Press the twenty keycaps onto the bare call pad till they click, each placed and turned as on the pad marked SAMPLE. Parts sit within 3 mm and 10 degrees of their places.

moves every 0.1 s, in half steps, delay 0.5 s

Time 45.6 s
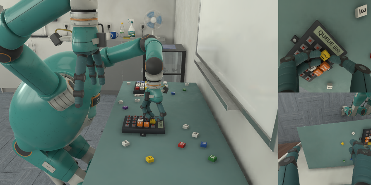C520 R473548393500600500512500599126t500425646i512574647m488574647e413525418 L517617488500600500562500422020t500521629i512484630m488484630e515547563

Lt500496500i500504500m500504500
Lt500501500i500500501m500501500
Lt500498498i500503499m500502499
Lt500498500i500501500m500501500
Lt500498499i500502499m500502499
Lt500495498i500504498m500505498
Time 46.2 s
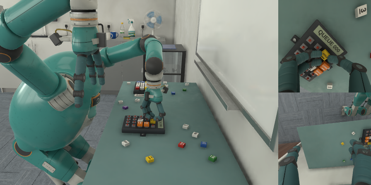C520 R473548393500600500512500599126t500425646i512574647m488574647e412525418 L517617488500600500562500422011t500515629i512487630m488487630e515547563

Lt500499500i500501500m500501500
L500502500t500498500i500502500m500502500
L500508500t500502502i500498502m500498502
L500514500m500498501
L500520500
L500524500
L500524500
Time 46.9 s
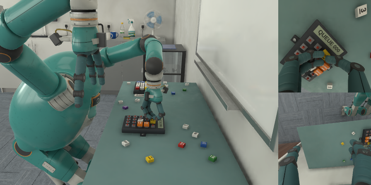C520 R473548393500600500512500599126t500425646i512574647m488574647e412525418 L517617488500600500562500422001t500510628i512491629m488491629e515547563

Lt500502502m500498502
Lt500502503m500498503
Lt500503503i500498503
L500518500i500497503m500497503
L500506500t500506503i500494503m500494503
